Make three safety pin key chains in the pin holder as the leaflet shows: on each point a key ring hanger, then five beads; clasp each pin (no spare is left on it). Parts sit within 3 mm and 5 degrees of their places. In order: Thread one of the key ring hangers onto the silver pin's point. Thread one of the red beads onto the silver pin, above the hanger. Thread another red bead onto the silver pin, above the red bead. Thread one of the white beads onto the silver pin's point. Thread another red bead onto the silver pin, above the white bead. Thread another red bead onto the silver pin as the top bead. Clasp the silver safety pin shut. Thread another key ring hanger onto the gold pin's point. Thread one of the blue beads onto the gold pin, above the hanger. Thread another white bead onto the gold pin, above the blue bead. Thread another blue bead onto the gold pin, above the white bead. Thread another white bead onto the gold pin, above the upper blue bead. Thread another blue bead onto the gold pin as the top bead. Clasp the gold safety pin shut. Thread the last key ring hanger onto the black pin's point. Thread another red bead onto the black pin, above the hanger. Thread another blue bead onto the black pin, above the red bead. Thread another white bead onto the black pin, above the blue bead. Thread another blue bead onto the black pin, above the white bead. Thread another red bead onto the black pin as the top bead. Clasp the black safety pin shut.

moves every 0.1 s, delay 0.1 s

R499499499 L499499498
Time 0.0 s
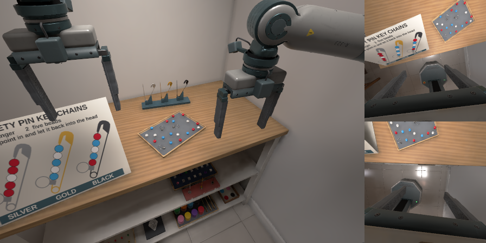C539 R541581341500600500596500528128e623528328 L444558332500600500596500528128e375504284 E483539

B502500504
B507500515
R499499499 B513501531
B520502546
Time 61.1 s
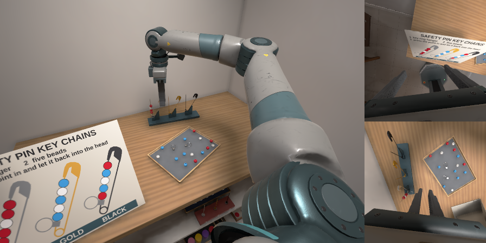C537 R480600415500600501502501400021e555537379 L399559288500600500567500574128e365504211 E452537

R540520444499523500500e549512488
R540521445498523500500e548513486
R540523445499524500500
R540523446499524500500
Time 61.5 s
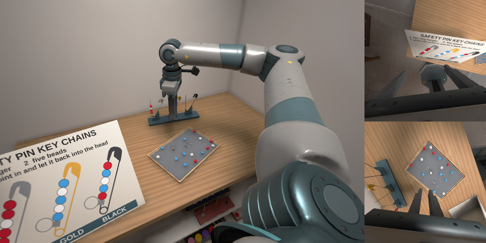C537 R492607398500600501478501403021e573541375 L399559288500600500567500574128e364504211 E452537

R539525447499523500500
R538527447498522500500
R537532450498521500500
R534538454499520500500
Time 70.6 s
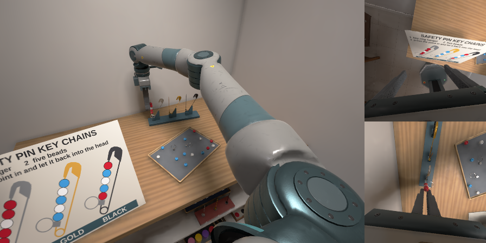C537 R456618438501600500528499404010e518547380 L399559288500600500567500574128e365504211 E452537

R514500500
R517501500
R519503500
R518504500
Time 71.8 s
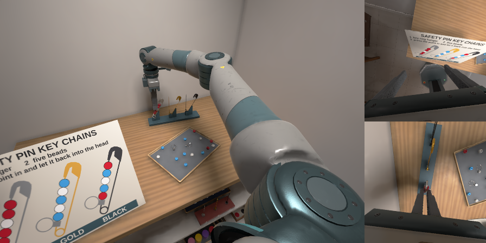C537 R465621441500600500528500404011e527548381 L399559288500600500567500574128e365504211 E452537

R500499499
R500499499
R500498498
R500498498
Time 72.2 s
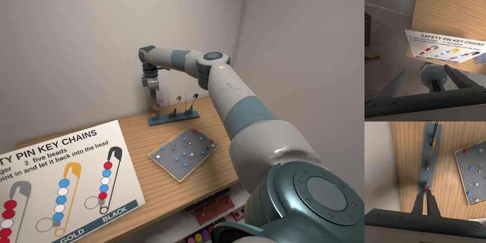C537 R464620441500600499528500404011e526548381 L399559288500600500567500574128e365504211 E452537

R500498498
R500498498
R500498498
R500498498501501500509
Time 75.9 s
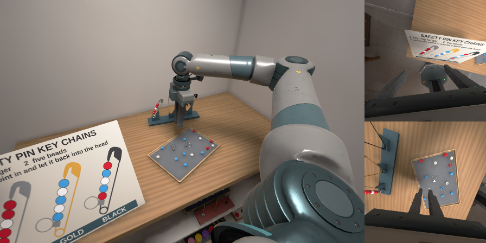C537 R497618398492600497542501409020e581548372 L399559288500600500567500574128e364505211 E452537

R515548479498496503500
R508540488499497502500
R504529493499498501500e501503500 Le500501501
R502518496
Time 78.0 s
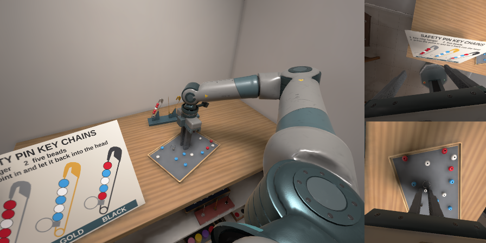C537 R502642391489599494547500412009e588555369 L399559288500600500567500574128e364504211 E452537

hold
R500494499500504500500
R500485500500511500500
R500474500501518499500
R500464501501523498500
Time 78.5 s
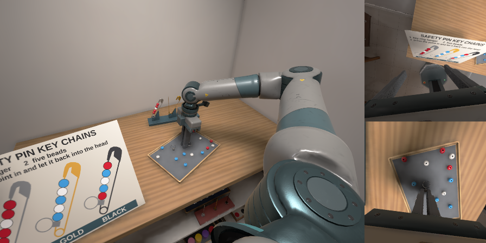C537 R502640392489599495542500409009e589554369 L399559288500600500567500574128e364504211 E452537

R499457504501524498500
R497455507500525498500
R495455511500525498500
R493457516500525498500
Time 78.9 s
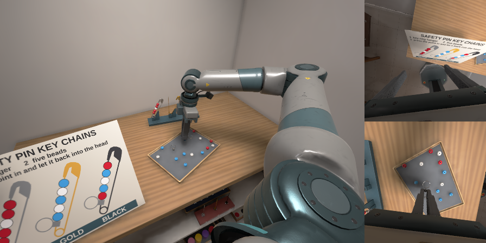C537 R502627393490599498516500401009e590552368 L399559288500600500567500574128e364504211 E452537

R492461521500524498500
R490465527500524498500e479487510
R488469530500524498500e475484511
R487471533500525498500
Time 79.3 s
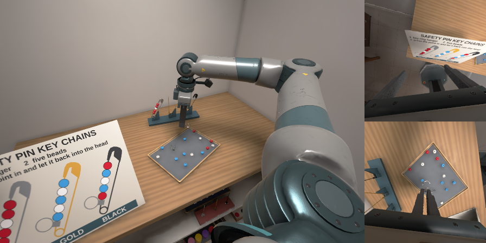C537 R499614402492600500486499401009e584548371 L399559288500600500567500574128e364504211 E452537

R486473535500525498500
R486474536500525498500
R486476536500524498500
R485477536501524499500
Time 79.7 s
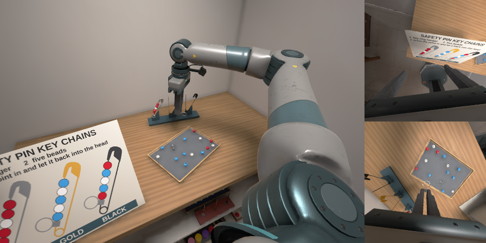C537 R495607412494600501462499407009e577544374 L399559288500600500567500574128e364504211 E452537

R485479537501525499500
R485480537501525499500
R485481538500525498500
R485482538500524498500
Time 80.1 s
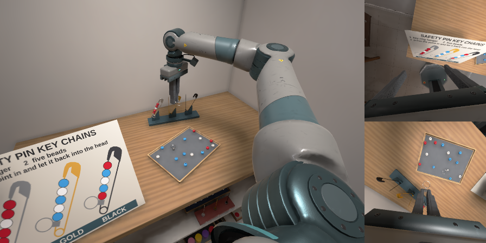C537 R490600426496600502436499423009e563540378 L399559288500600500567500574128e364504211 E452537

R484484539500524498500
R484486539500525499500
R484491539500525499500
R484498539500525499500
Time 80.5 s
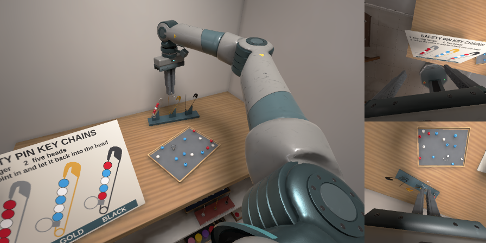C537 R485595439498600501418499443009e548537380 L399559288500600500567500574128e365504211 E452537

R487506532499524499500
R491512521499524499500
R496513511500520499500
R499510503501513499500
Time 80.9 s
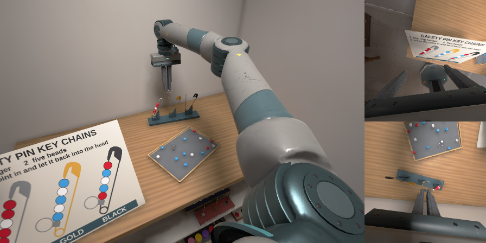C537 R481598447500600499406499467009e535538380 L399559288500600500567500574128e365504211 E452537

R501505500
hold
hold
hold
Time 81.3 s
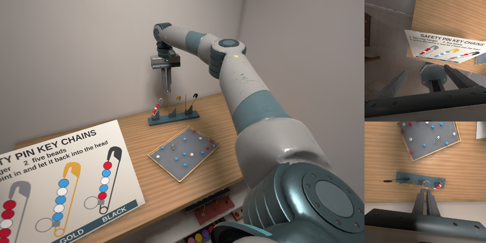C537 R481600448500600500404500472009e534539381 L399559288500600500567500574128e365504211 E452537

hold
R500499498
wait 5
R502504499
R503510499
R503514499
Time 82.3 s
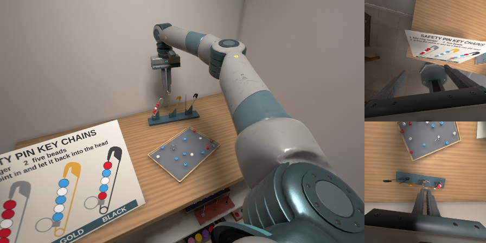C537 R482601448500600500404500472009e535539381 L399559288500600500567500574128e365504211 E452537

R502514499
R501513498
R500514498e496505501
R500519498
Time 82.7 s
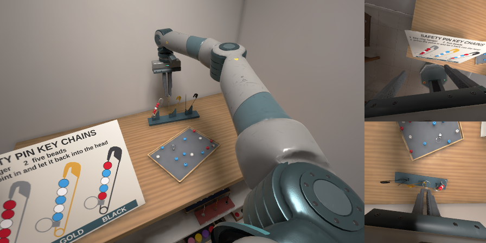C537 R482606448500600500404500472009e535541381 L399559288500600500567500574128e365504211 E452537

R500527498
R500537498
R500544498
R500544498
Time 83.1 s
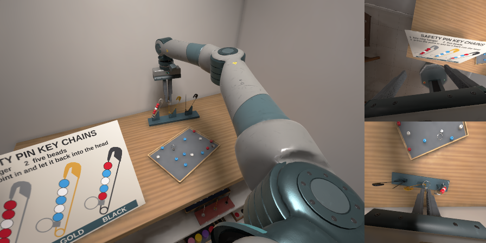C537 R482616448500600500404500472009e536545381 L399559288500600500567500574128e365504211 E452537

R501540498
R501529498
R501519498
R500509499
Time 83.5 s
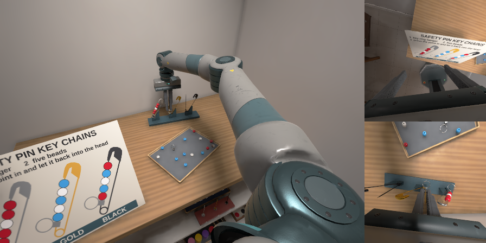C537 R482628448500600500404500472009e536551382 L399559288500600500567500574128e365504211 E452537

hold
hold
hold
hold
R500498498500500500506
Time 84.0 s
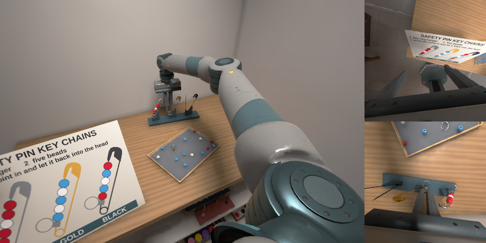C537 R482630448500600500404500472009e536552382 L399559288500600500567500574128e365504211 E452537

hold
hold
hold
R500493498
R500485498
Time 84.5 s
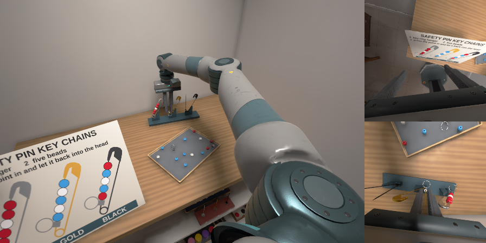C537 R482630448500600500404500472015e535552382 L399559288500600500567500574128e365504211 E452537

R500470498
R501455498
R501443498
R501436498
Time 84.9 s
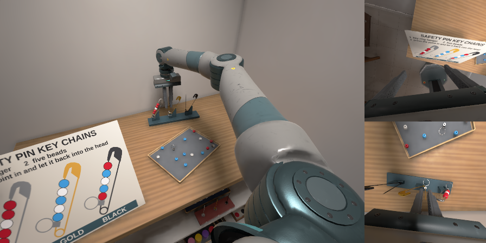C537 R482621448500600500404500472015e536549382 L399559288500600500567500574128e365504211 E452537

R502438496500496500507
R503445492500489500500
R507459484500481500500
R512476474500476500500e528488498
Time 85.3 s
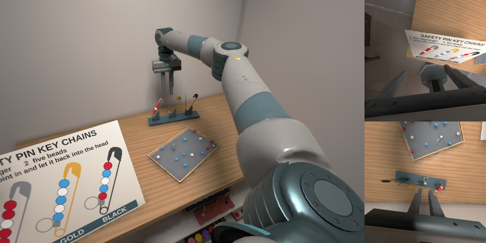C537 R483601447500600500407500463022e538539381 L399559288500600500567500574128e365504211 E452537

R517492466500475500500
R519504462500474500500
R519511461499474500500
R518516461499474500500
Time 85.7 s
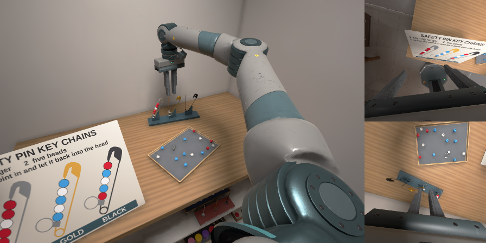C537 R488600436500600501421501439022e553539380 L399559288500600500568500574128e364504211 E452537

R517518461499475500500
R517519462499475500500
R518520463499474500500
R518521463499474500500
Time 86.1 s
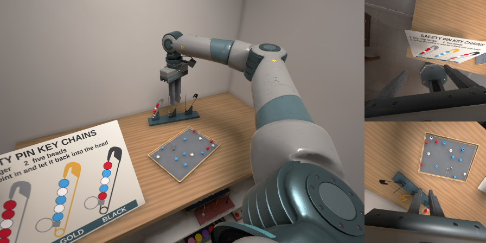C537 R493605426500600501438501421022e562541378 L399559288500600500567500574128e364504211 E452537

R517523464499474500500
R516524465499475500500
R516525466499475500500
R515526467499474500500
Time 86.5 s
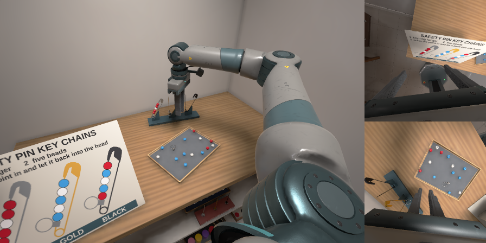C537 R498613415500600501463500407022e573545375 L399559288500600500567500574128e364504211 E452537

R514529470500474500500
R512532474500474500500e515508494
R509537480500474500500
R507539485499475500500
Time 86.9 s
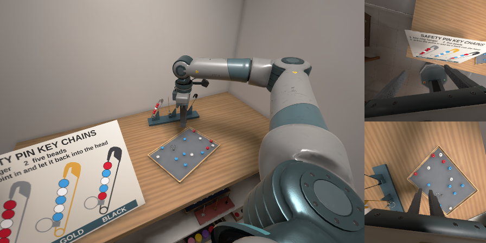C537 R502623406500600501491501400022e580549373 L399559288500600500567500574128e364504211 E452537

R504537490499475500500
R503530494500475500500
R501521496500479500500
R501512497500486500500
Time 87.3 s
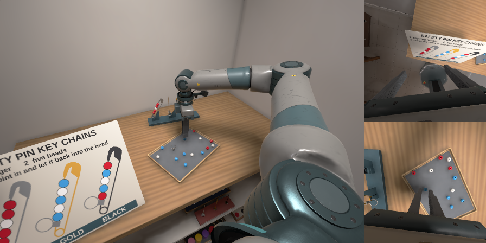C537 R504634403500600500519500402022e582552372 L399559288500600500567500574128e364504211 E452537

R500506498
hold
hold
hold
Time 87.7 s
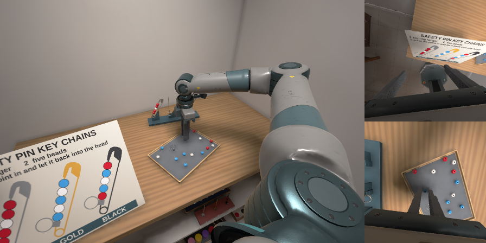C537 R504637403500600500528500404022e581553372 L399559288500600500567500574128e364504211 E452537

R500498499
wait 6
R500506499
R500513499
R500516499
R500513499
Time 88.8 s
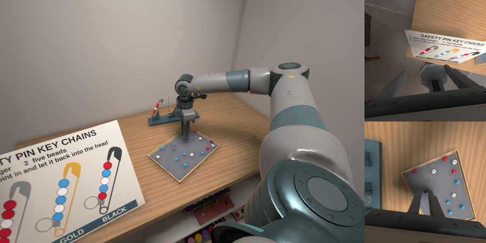C537 R504639403500600500528500404022e581553373 L399559288500600500567500574128e364504211 E452537

R500508498
hold
hold
hold
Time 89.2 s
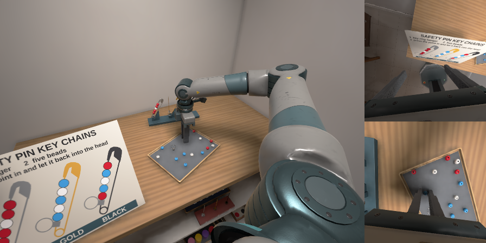C537 R504642403500600500528500404022e580554373 L399559288500600500567500574128e364504211 E452537

R500499499500500501489
hold
hold
hold
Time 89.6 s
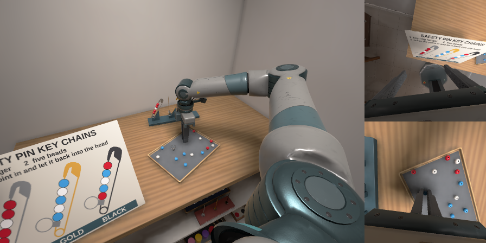C537 R504643403500600500528500404013e581554373 L399559288500600500567500574128e364504211 E452537

R500497499
R500489499
R500479499
R499462500
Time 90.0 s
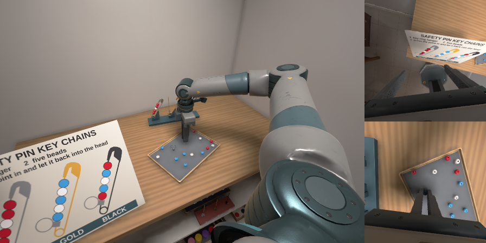C537 R504640403499600500528500404013e581554372 L399559288500600500567500574128e364504211 E452537

R498449503e498485500
R495442509
R492440516
R487445525500500499500
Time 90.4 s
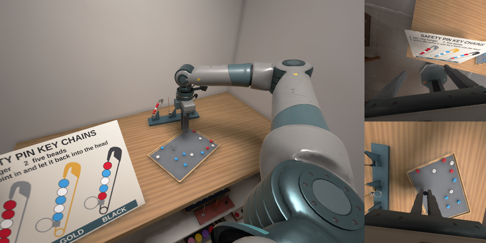C537 R502624406499600500528500404013e581549373 L399559288500600500567500574128e364504211 E452537

R483449533
R479454539
R478458543
R477461545
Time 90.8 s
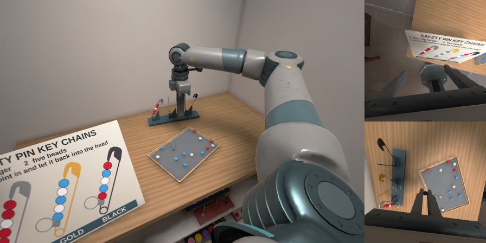C537 R497611416500600499528499404013e574545375 L399559288500600500567500574128e364504211 E452537

R476464547
R475468549
R474473550e436484509
R476482548e436488506
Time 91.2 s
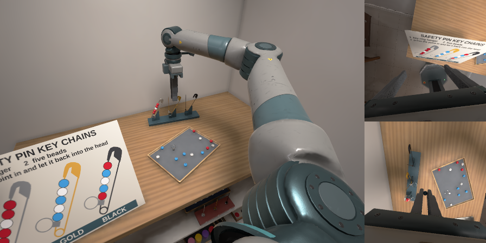C537 R489599433500600498528499404013e554539379 L399559288500600500567500574128e364504211 E452537

R478491543e438491503
R485501531e453500502
R491509519
R497510508
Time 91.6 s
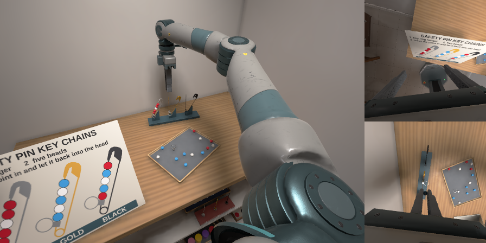C537 R483597445500600499528499404013e539537381 L399559288500600500567500574128e365504211 E452537

R499508502
hold
hold
R500499499501500500500
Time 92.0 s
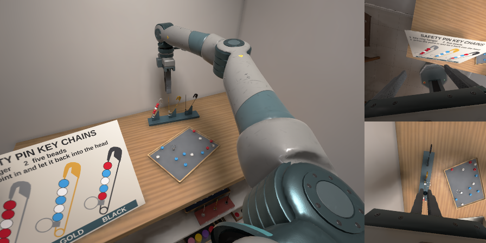C537 R483600446500600499528499404013e538539381 L399559288500600500568500574128e365504211 E452537

hold
hold
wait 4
R500505498
R500512498
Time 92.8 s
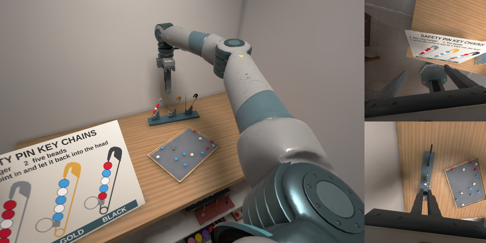C537 R483600446500600500528500404013e538539381 L399559288500600500567500574128e365504211 E452537

R500516498
R500515498
R500514498
R500514498
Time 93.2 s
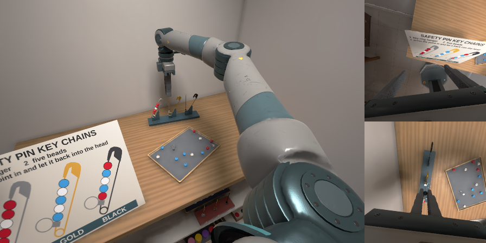C537 R483605446500600500528500404013e539541381 L399559288500600500567500574128e365504211 E452537

R500519498
R500526498
R500532498
R500535498
